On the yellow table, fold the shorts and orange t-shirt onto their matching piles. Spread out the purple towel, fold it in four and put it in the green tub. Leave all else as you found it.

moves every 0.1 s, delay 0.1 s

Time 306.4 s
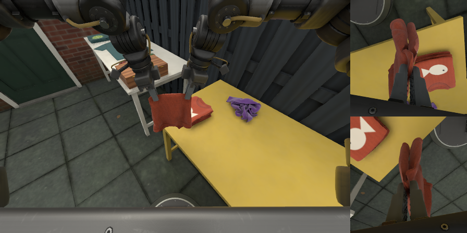C550 R510577343480598498509500400006e581505318 L479577340520598501491501600006e408504315

B500500584
B500500582
B500500579
B500500576
L501499500500500500490 B500500574
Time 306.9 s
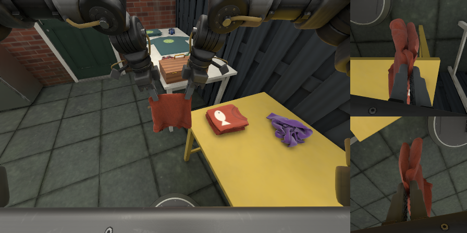C550 R510577343480598498509500400006e581505318 L480577340520598501491500600006e408504315

B500500572
B500500568
B500500563
B500500559
L501500499 B500500555
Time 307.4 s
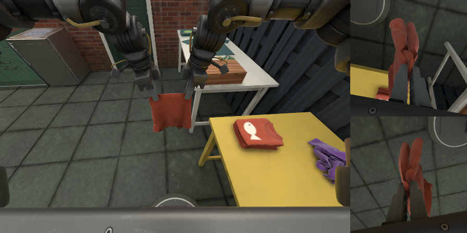C550 R510577343480598498509500400006e581505318 L480577340520598501491501600005e408504315

B500500549
B500500544
B500500538
B500500533
R502500500 B500500528
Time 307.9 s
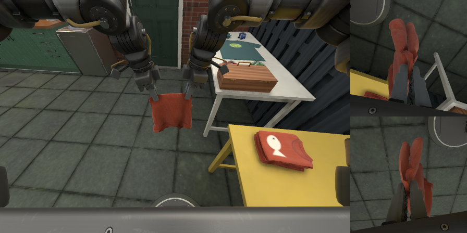C550 R510577343480598498509500400006e581505318 L480577340520598501491501600005e408504315

L501499500 B500500522
B500500516
L502500500 B500500510
B501500504
B506500500
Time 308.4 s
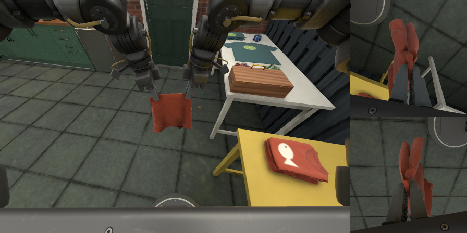C550 R511577343480598498509500400006e582505318 L480577340520598501491500600005e409504315

R501499500 B516500499
B529500500
R500502504499500500500 B540500500
B549500500
B557500499
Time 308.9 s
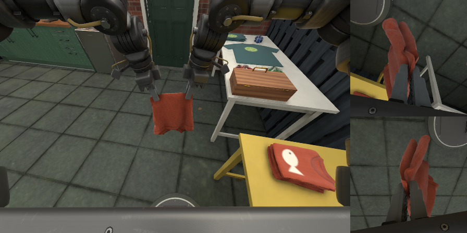C549 R511577343480598499509501400006e582505319 L480577340520598502491500600005e409504316

B561500500
B565500500
B565500500
B563500499
B559500500
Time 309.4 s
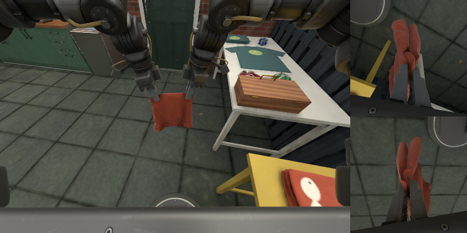C550 R511577343480598498509500400006e581506318 L480577340520598501491500600005e409504315

B553500500
B545500500
B534500500
L500498497 B522500500
B511500500
